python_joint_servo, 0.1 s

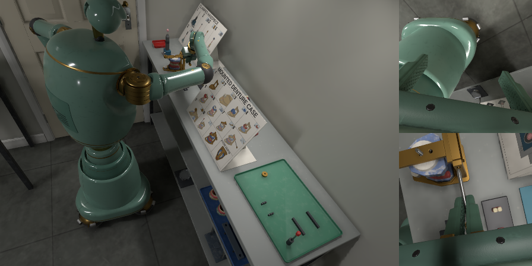R joints 97 20 -83 74 -113 79 -32, 632 -24 956, 22 41 -88, 89 -46 1, 5. L joints -17 85 -52 125 -155 33 -23, 113 339 650, -8 -26 -96, 96 24 -15, 110. Torso joints 261. Base. Camera -390 -881 1744, 57 39 -72, 65 -75 11
right.servo_j([1.694, 0.354, -1.454, 1.292, -1.971, 1.371, -0.561])
right.gripper.move(0.005)
left.servo_j([-0.305, 1.489, -0.904, 2.186, -2.711, 0.568, -0.400])
left.gripper.move(0.110)
torso.move(0.261)
base.move(0.000, 0.000, 0.000)

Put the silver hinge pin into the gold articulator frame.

right.servo_j([1.683, 0.354, -1.455, 1.295, -1.976, 1.360, -0.551])
right.gripper.move(0.000)
